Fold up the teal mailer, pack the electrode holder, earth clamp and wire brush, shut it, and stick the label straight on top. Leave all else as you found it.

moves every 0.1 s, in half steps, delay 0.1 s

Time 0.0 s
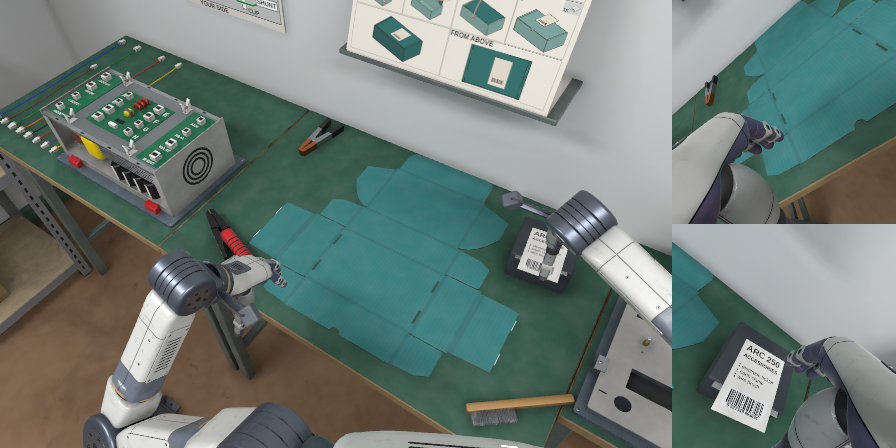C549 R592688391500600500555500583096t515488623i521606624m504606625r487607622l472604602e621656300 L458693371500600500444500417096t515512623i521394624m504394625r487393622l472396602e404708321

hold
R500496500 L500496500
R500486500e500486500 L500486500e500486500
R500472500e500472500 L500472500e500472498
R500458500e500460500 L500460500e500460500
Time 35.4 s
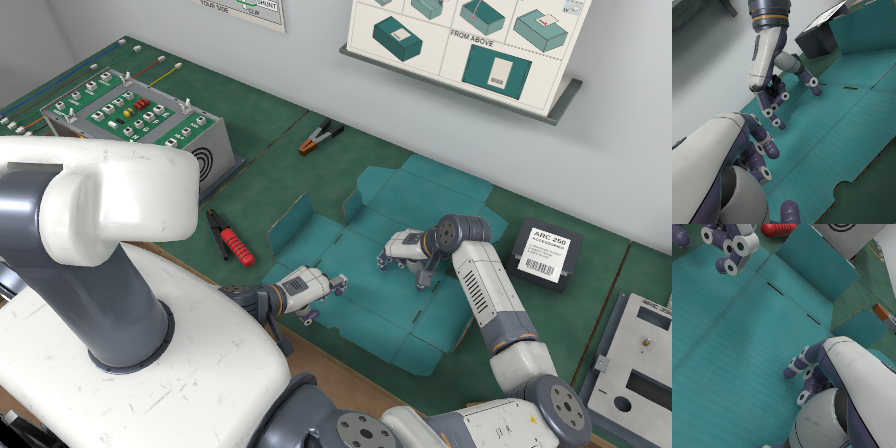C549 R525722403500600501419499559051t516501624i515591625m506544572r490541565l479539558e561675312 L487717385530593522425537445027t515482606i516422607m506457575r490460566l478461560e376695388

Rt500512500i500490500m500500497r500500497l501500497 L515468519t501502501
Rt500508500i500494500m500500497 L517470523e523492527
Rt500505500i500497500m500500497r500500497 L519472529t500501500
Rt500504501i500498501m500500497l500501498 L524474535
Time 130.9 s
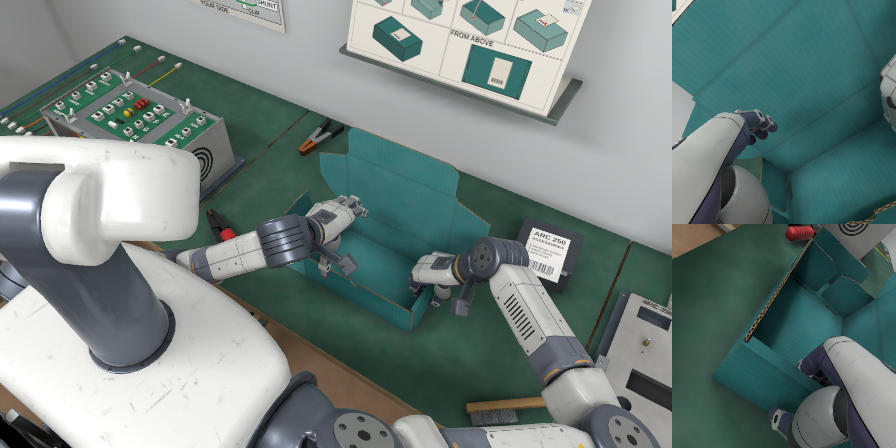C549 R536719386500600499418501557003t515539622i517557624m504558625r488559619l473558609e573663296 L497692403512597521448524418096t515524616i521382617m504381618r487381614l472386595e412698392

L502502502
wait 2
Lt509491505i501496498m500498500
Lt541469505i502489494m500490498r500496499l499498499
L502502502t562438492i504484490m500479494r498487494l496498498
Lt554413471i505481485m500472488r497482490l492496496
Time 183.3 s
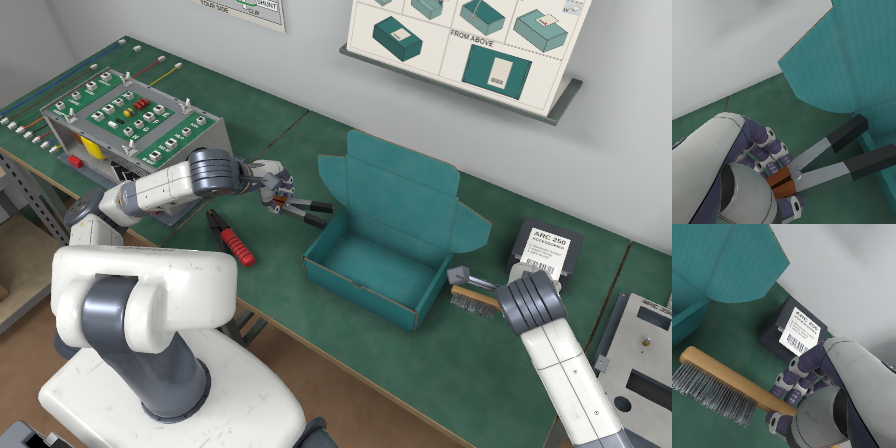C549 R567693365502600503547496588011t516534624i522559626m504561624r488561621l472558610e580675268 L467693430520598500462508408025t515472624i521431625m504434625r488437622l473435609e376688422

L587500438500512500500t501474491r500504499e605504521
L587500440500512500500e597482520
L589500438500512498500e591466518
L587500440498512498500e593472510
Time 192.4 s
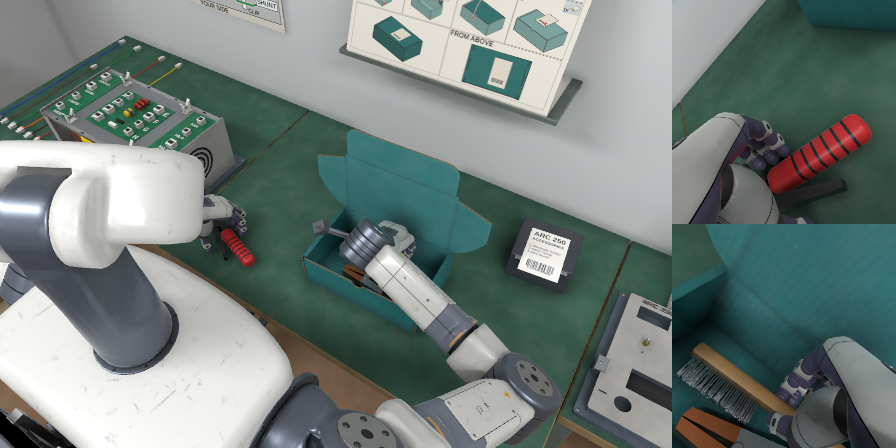C549 R516717410503600504547495588010t515534624i516559625m504560623r488558621l472558610e555679320 L429721433502600501419502441061t515494625i521417625m505417626r488417622l474417611e338633400

Lt500496500i500505500m499505500r500505500l499497498
R500498500 Lt500496500i500505500m499505500r500505500l499497498
Rt500525490i495483493r500495498 Lt500496500i500505500m500505500r500505500l499492498
Rt501526489i493486494r500494497 Lt500496500i500505500m500506500r500505500
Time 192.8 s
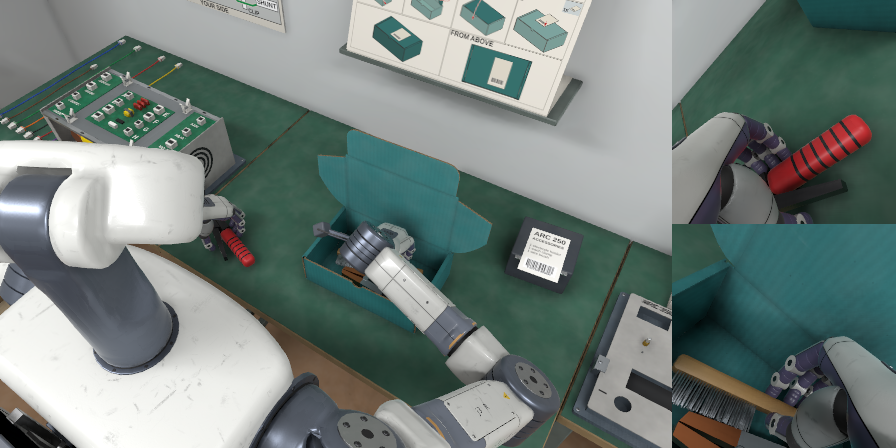C549 R516718410502600504547495588011t515533625i527556625m504560623r488561622l472558610e555679320 L429721433502600501419502441051t515489625i521423625m504423626r488423622l473418611e338634400

Lt500496500i500505500m500506500r500505500
Rt503526489i497482492 Lt500495500i500501500m500501500r500505500
Lt500495500i500499500r500505500
Rt504525490r501497499 L498500498t500495500r500505500
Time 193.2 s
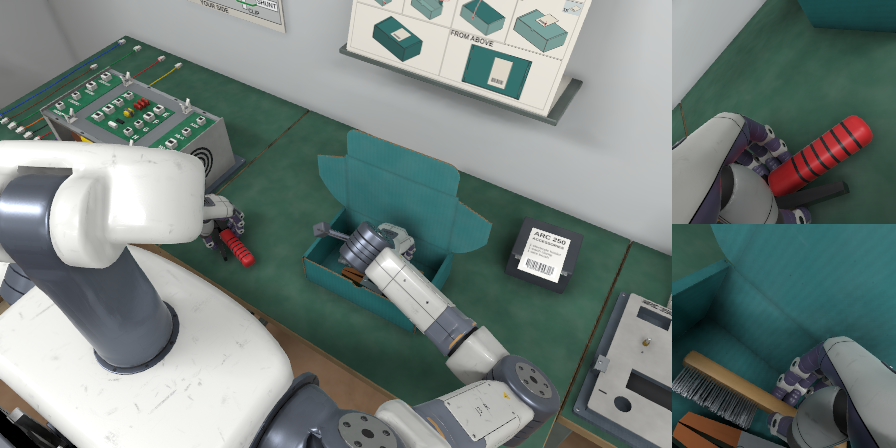C549 R516718410502600504547495588011t514534624i520559625m504560623r487559621l472558610e555679320 L429721433502600501419502441043t515485625i521426626m504427626r488428622l472410609e338634400

Lt500494499i500504499m500504499r500501500
Lt501484497i500511498m500507498r500503499
Lt502474493i500516496m500510497r500505499l500501500
Lt502472493
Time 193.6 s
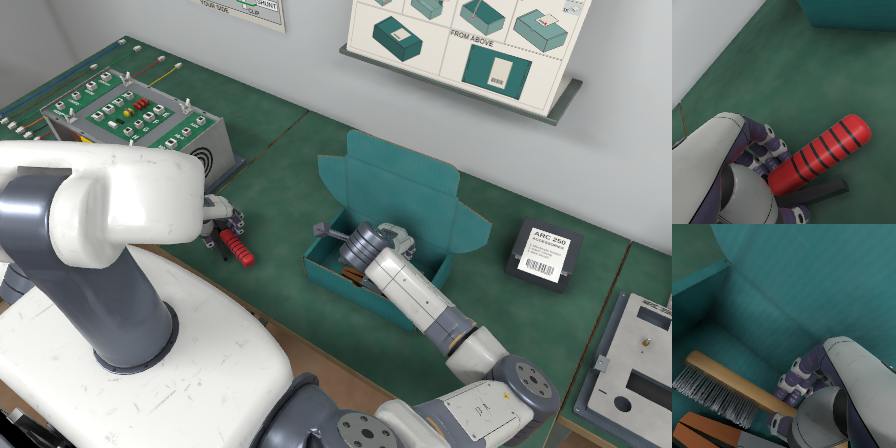C549 R516718410502600504547495588011t513534624i519559625m504560623r488559620l472558610e555679320 L429721433502600501419502441040t515483624i521428625m504428625r488429622l472410609e338633400

R500504500 Lt502471493i499516497m500510498r500505499
R500506500 Ll500502501
R500506500
Lt501471492m501509497
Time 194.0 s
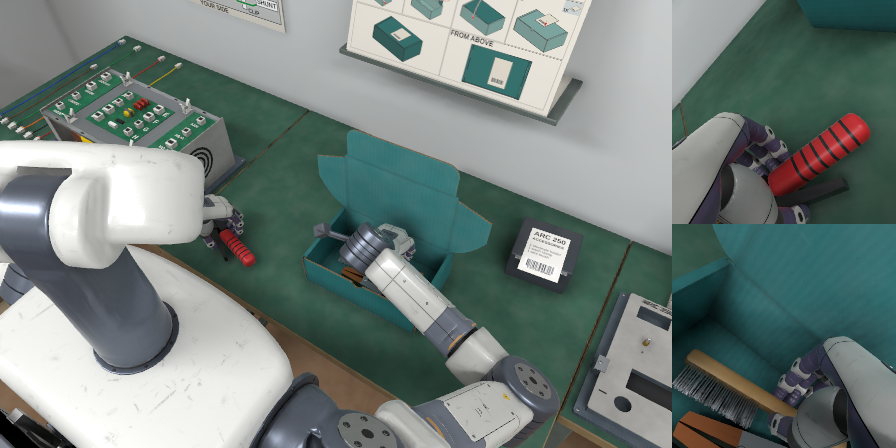C549 R516719410502600504547495588011t513534624i519559625m504560623r488559621l472558610e554680320 L429721433502600501419502441039t516482625i521428626m503429626r487430622l472411609e338633400

Ll500499500
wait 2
R500504500
R500506500
R498506500t506525490i501480491m500498500r500497499
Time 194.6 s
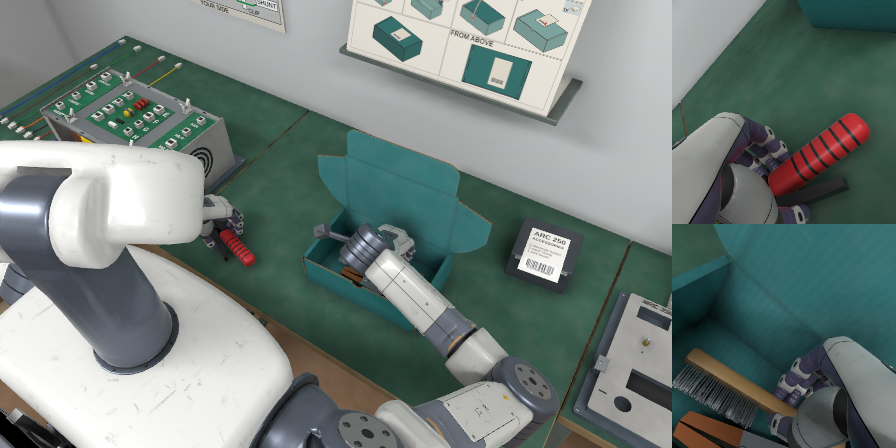C549 R516719410502600504547495588011t513534624i519559625m504560623r488559621l472558610e554680320 L429721433502600501419503441038t516482624i521428626m504429626r487430622l472412610e338633399

hold
hold
Rt503526490i494484493
hold
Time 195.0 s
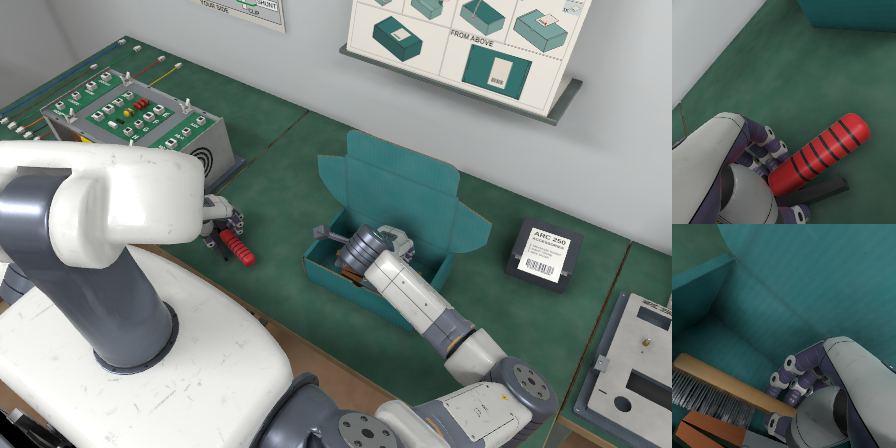C549 R516720410502600504547495588011t516532625i528556625m504560624r488561621l472558610e554680320 L429721433502600501419503441038t516482624i521428626m504429626r487430622l472412610e338633399

R500502500
R500506500
Ri498482492r500496498
hold
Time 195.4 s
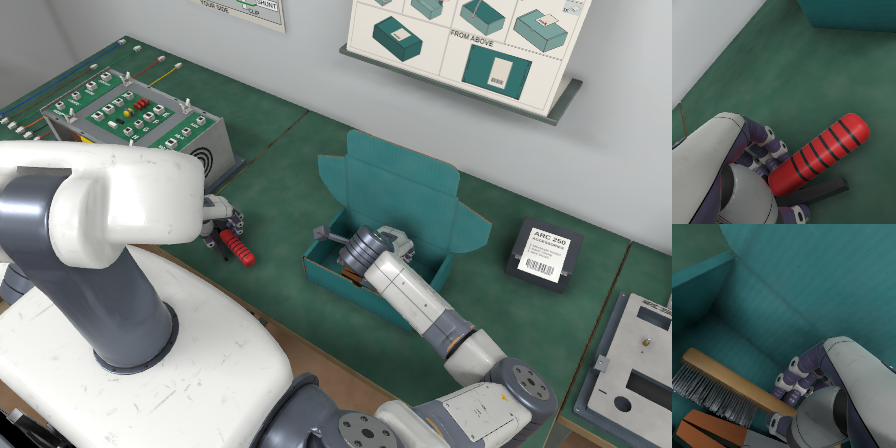C549 R516721410502600504547495588011t515533624i522558625m504560624r488560621l472558610e554680319 L429721433502600501419503441038t516482624i521428626m504429626r487430622l472412610e338633399

hold
Rt502513496i498490496m500499499r500498499
R500498500t499500500i499500500m500501500r500500501 L500496500
Rt500498500i499503500m500502500r500502500l500502500 L502474500
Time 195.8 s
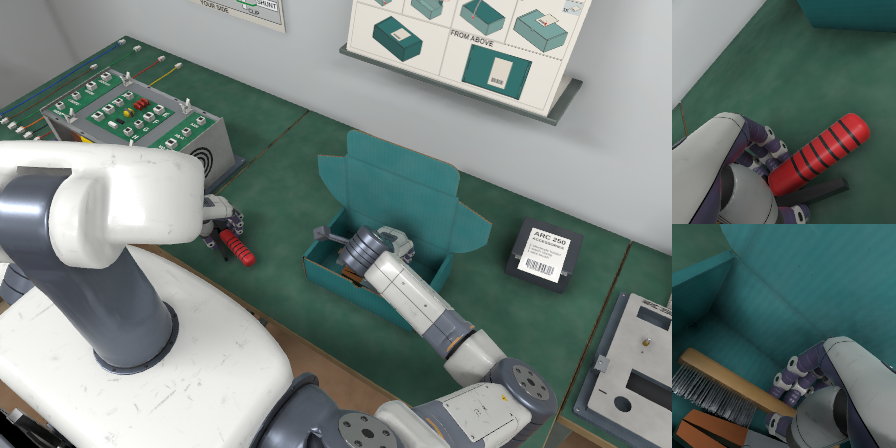C549 R516721410502600504547495588012t515532625i524558625m504560624r487560620l472558610e554680319 L429721433502600501419503441038t516482624i521428626m504429626r487430622l472412610e338633399

R500494500t500496499i500504500m500505500r500505500l500505500 L508446504500496500500
R500480498t500491500i500511500m500510501r500509500l499513500 L526430507500488502500t500472492
R500462496t500492500i499510500m500507501r500508501 L547424510500480500500
R495436488t500495500i498507500m500506501l501509500e513476511 L565424513500474500500
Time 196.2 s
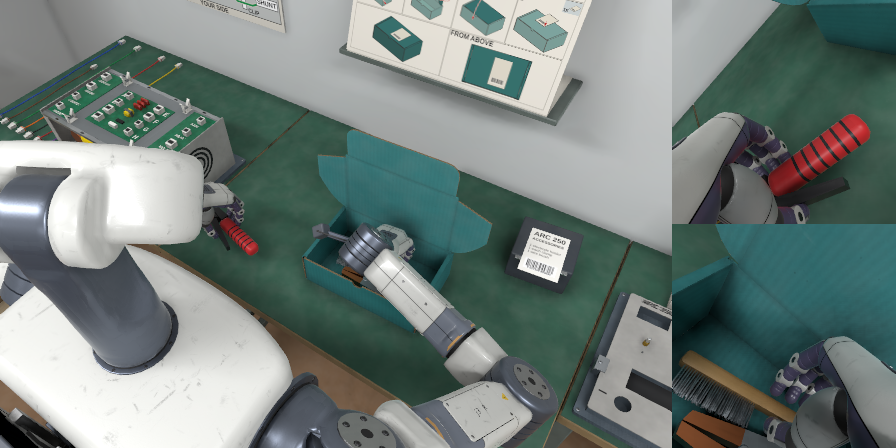C549 R516718410502600504547495588025t515526624i523565625m504566624r487567621l472567610e554680320 L432710434501600501423502437038t516482624i520428626m504429626r487430622l472412610e337631399

R487414481m500504501e515470515 L575430515500470500500
R481404473m500501501r500501500l501501500e511470520 L584442502500472500500
R484408467500500502500e513474513 L590456488500478500500e585554566
R520434457507506512500m500499500e530486467 L595472474500484500500e599554566
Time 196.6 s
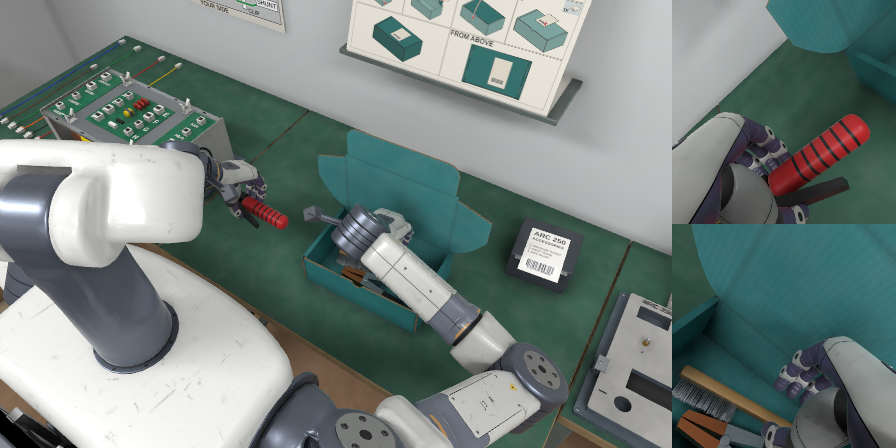C549 R513700405502600505547495588032t515523624i522570625m504571625r487570622l473572610e557675322 L448697435501600501437502422038t516482624i520428626m504429626r487430622l472412610e347640408

R562468451515512523500e548500412 L597484466500488500500e609554557
R584486446517514527500 L596494458500490500500e612554547
R586488444519514529500 L596496454502492500500e620550539
R582486448519514529500 L592498454502492500500t499472493i500516496e622542530
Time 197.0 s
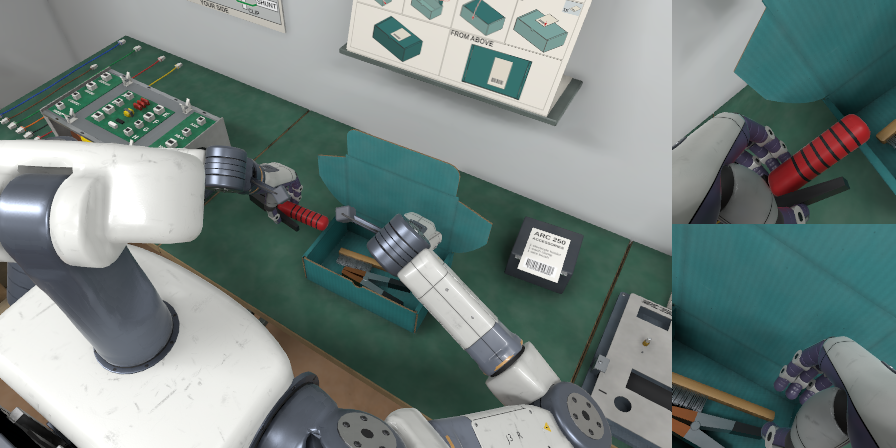C549 R525692395487598515555494583032t515523624i521570625m504570625r487570622l473572610e565673308 L469694427501600501445502417038t516482624i520428626m504429626r487430622l472412610e369652421

R580486448519514529500 L592500454500492500500e625536522
R580486448519514527500 L592498456500492500500e623528512
R582490448519516527500 L592498454500492502500
R582490448519516529500 L594498454500492500500
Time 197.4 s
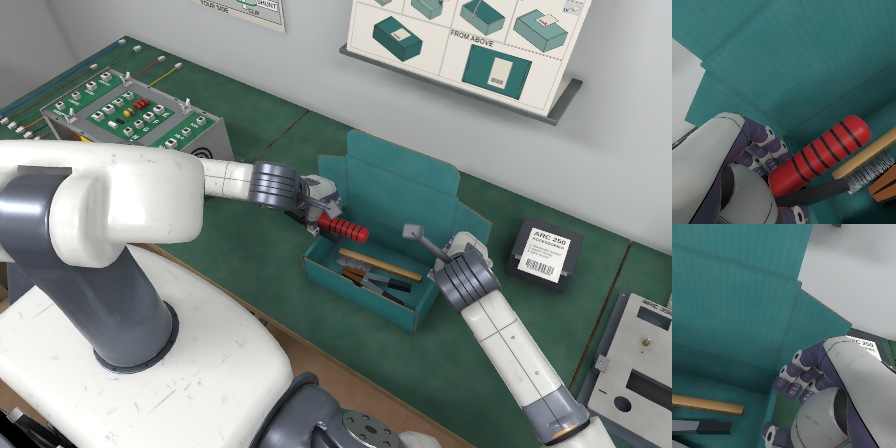C549 R542689385470590531565495576032t515523624i521570625m504570625r487570622l473572610e572669279 L489694418501600502450502414038t515482624i521428626m504429626r487430622l472412610e395660425

R580488454521514529500 L594500454500492500500
R573488471521514527500 L592500456500492500500
R566490489521514525500 L584498458500494500500e601502477
R557492513523514523500 L553498474e561496485
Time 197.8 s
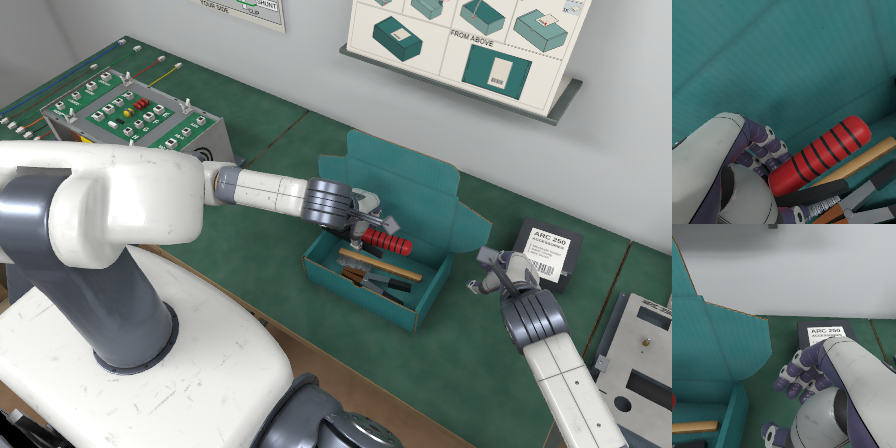C549 R557686378457576548573498568032t515523624i521570625m504570625r487570622l473572610e572657257 L509694408500600501455501411039t515482624i521428626m504429626r487430622l472412610e421664422

R550492536525516523500
R541494556527516523500
R533496565525514521500 L496498502500500498500
R520498543515508511500
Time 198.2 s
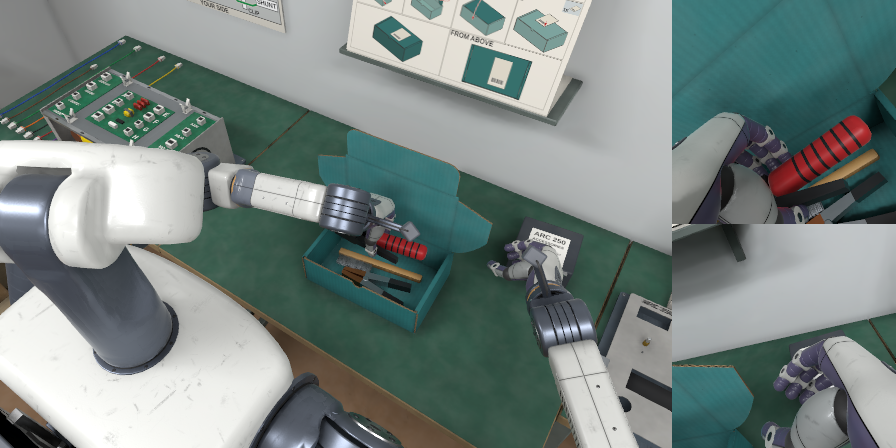C549 R567684387451558566580500560032t515523624i521570625m504570625r487570622l473572610e571661256 L513694406500600502456502410039t515482624i521428626m504429626r487430622l472412610e429664420

R509498516506504504500
hold
R498500498
hold
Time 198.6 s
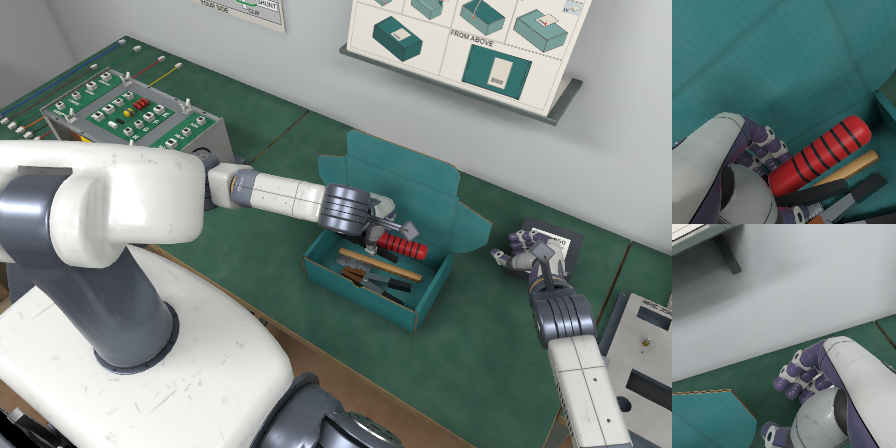C549 R569684391451553570582500558032t515523624i521570625m504570625r487570622l473572610e570666260 L513694406501600502456502410039t515482624i521428626m504429626r487430622l472412610e429664420

hold
L500500502
R500500500
hold
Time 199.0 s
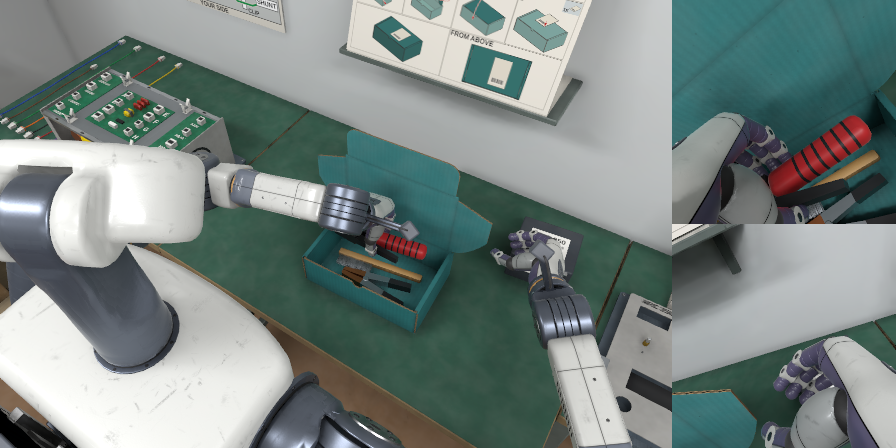C549 R569684391451553569582500557032t515523624i521570625m504570625r487570622l473572610e570666260 L513694406501600502456502410039t515482624i521428626m504429626r487430622l472412610e429664420

hold
R502500502t500504500i500495500m500495500r500495500l500495500 L502536500
R504500502 L504574500502498500500
Rt500504500m500495500r500495500 L502586500
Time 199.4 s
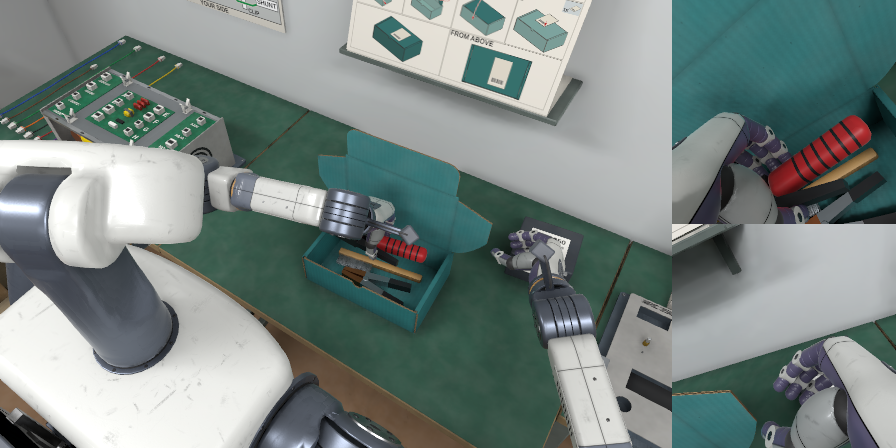C549 R570684391451553570582500558028t515525624i521568625m504568625r487568622l473570610e570666261 L513699406501600502456502410039t515482624i521428626m504429626r487430622l472412610e428665420

Rt500504500i500495500m500495500r500495500l500494500 L502576500e487526489
Ri500495500m500495500r500495500l500494500 L500554500
Rt500503500m500495500r500495500l500494500 L498532500
Rt500504500i500495500m500495500r500495500l500494500 L498524498
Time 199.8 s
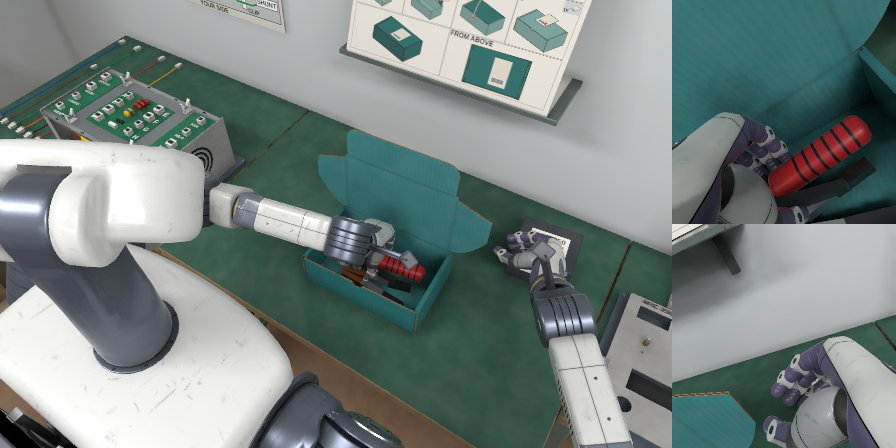C549 R570684391451553569582500558017t515529624i521562625m504561625r487562622l472563610e570666261 L514713406501600502457502410039t515482624i521428626m504429626r487430622l472412610e426671417

Ri500495500m500495500r500495500l500494500 L500518500
Rt500504500i500495500m500495500r500495500l500494500 L502508500
Rt500504500i500495500m500495500r500495500l500494499
Rt500504500i500495500m500495500r500495500
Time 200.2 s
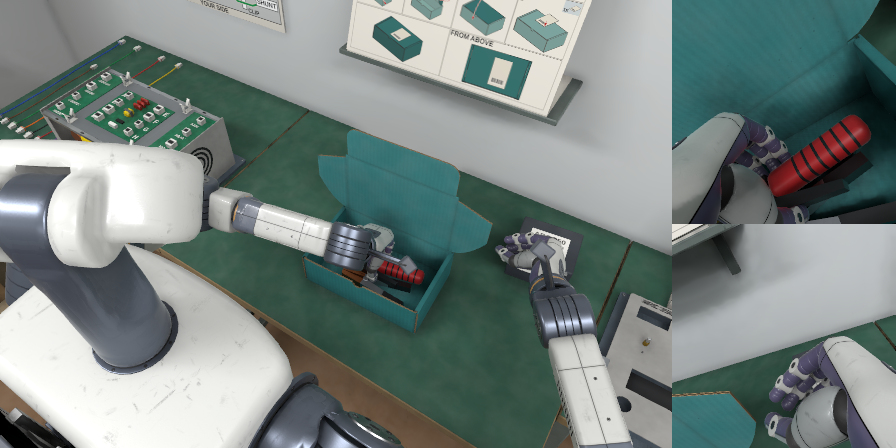C549 R570684391451553570582500558008t515533624i521556625m504555626r487556622l472556610e570666261 L514716406501600503457503410038t515482624i521429626m504429626r487430622l472412610e425673416

Rt500504500i500495500m500496500r500496500
Rt500504500 L500504500t500478495i500512497m500507498r501503499
Rt500504500 L500502500t500492499i500504499m500502499r500501500l500499500
Rt499505500 L500500500t500501500i500499500m500499500r500499500
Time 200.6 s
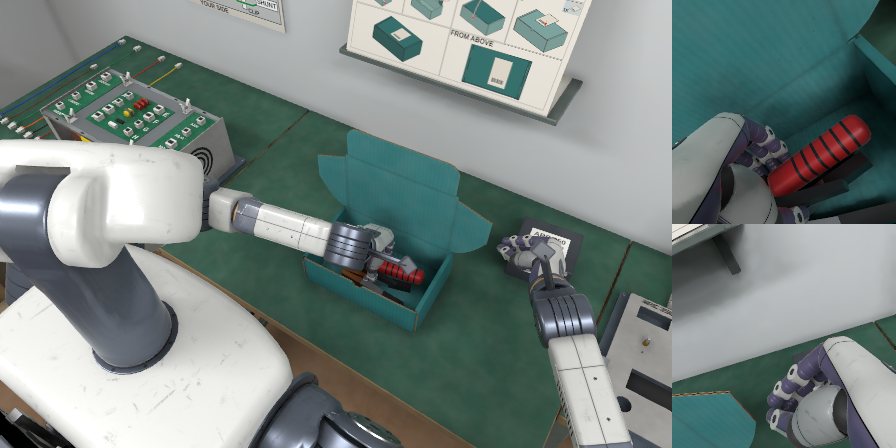C549 R570684391451553569582500558000t516538624i522551626m504551626r487551622l472553609e570666261 L514717406501600503457503410039t515483624i521428626m504429626r487430622l472412610e425673416

Rt499505500 Lt500503500i500497500m500497500r500497500l500497499
Rt500504499i499497499m500498499 L500498500t500505500i500495500m500495500r500495500l500495498
Rt501512495i499492497m500496498 L500486500t500511500i500487500m500487500r500487500l500490496
Rt502513495 L500470500t500507500i500489500m500489500r500488500l500494497
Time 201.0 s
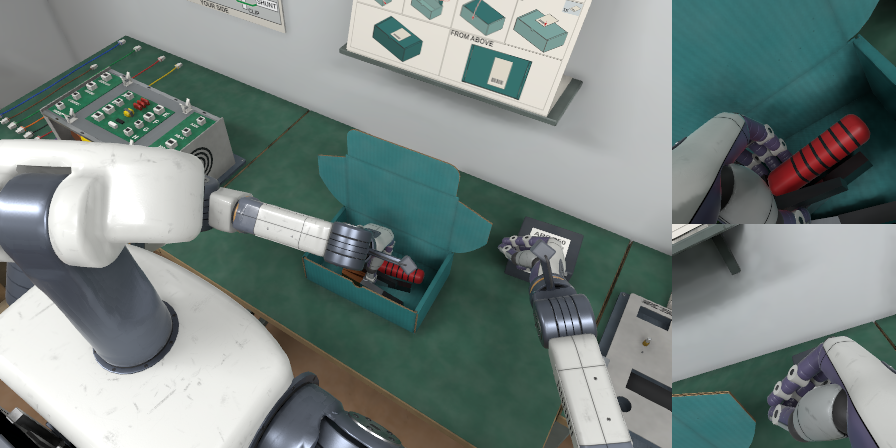C549 R570684391451553569582500558000t515541625i521551626m504550625r487551622l472553609e570666261 L514716406501600502457502410047t515487624i521424626m504425626r487426622l472408608e425673416

Rt501505498i499496498m500499499 L498448496t500503500i500493500m500493500l500498499
Rt501502500i499497499 L496432492i500499500l500504502e511472514
L493418488l500504502e515464515
Rt501502499i500497499m500499500 L493418488t500499500l500508503e517466513
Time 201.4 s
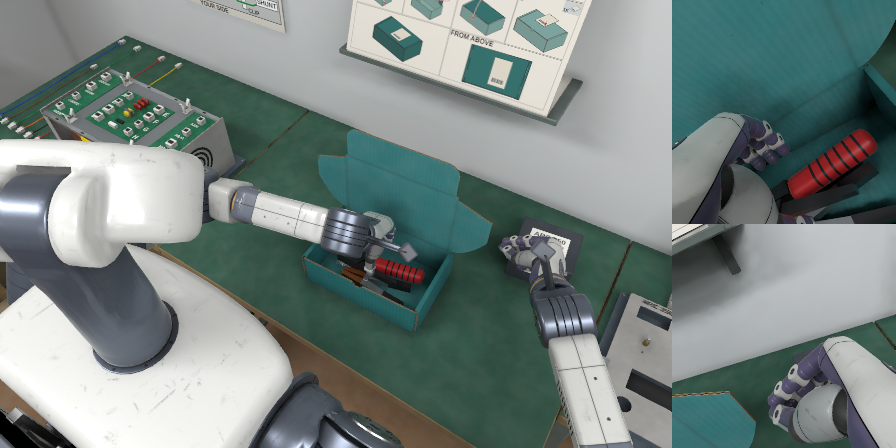C549 R570684391451553569582500558000t515541624i521551626m504550625r487551622l472553609e570666261 L513704405501600503457503410061t515492625i521415626m504416626r487415622l472405607e427669418

L496446492l500507502
L498480498
hold
hold
